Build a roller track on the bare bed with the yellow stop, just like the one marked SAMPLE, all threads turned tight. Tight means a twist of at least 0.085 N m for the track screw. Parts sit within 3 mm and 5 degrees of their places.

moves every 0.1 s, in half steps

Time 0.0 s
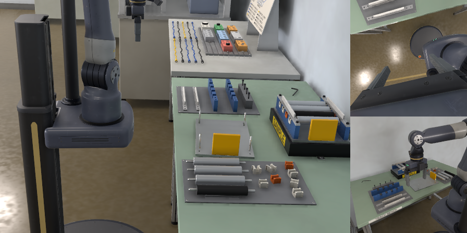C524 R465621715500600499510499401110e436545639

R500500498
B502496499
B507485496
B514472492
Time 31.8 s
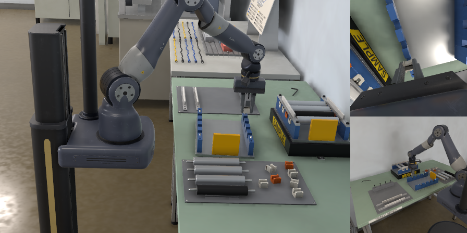C524 R572674657500600500400500504023e511563632

R500514498500500500500
R499504496
hold
R498498498
hold
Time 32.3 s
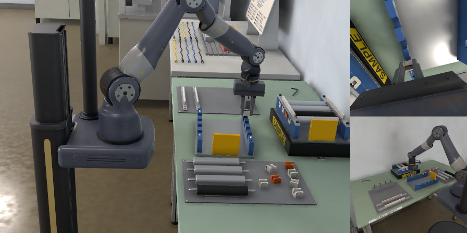C524 R572676657499600499400499504023e512564633

R500504498
R500510498
R500514498
R498514498
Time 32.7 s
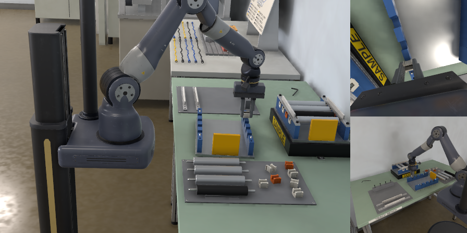C524 R572678657499600499400499504023e513565633

R498516498
R498518498
R498518498
R498514498
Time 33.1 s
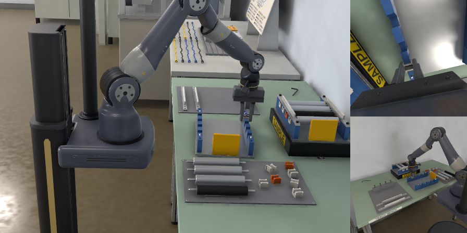C524 R572682657499600499400499504023e514567634

R500508498
hold
hold
R500502498500500500510
R498502498500500500508
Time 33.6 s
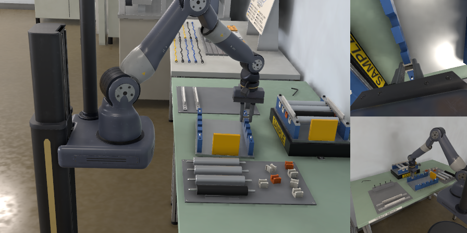C524 R572683657499600500400499504026e515567634

hold
hold
hold
R500498498
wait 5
R497498496
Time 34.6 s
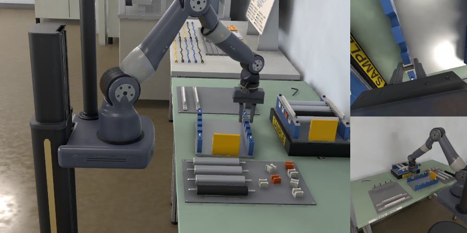C524 R572683657499600500400499504031e515567634

hold
hold
hold
R500486498
R500472498
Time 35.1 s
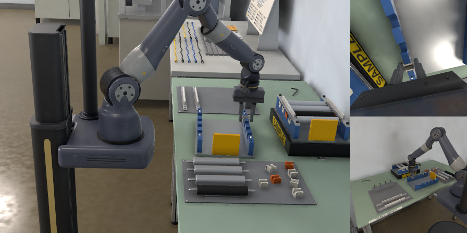C524 R572681657499600500400499504031e515567634

R499452492500502500500
R499442484500506500500
R505450460500516500500
R509470437500524500500
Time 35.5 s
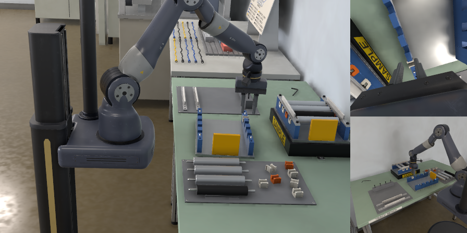C524 R573671651499600500401499512031e510562630

R511486415500532500500
R513496400500538500500
R514498394500540500500
R514498394500540500500
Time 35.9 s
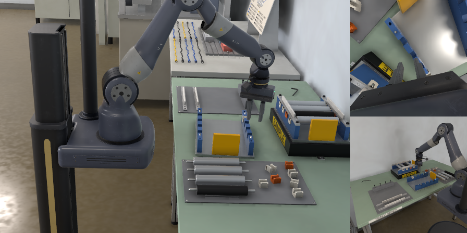C524 R576670630499600500408499539031e510560621

R514498394500540500500
R514500394498540500500
R514500394498542500500
R515498392498542498500
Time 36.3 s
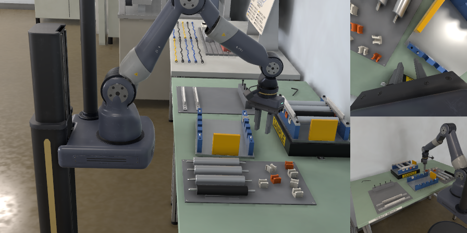C524 R579670608499600500424499566031e512561611

R516498394500540498500
R514502396500540500500
R512510406498536500500
R508520421498530500500
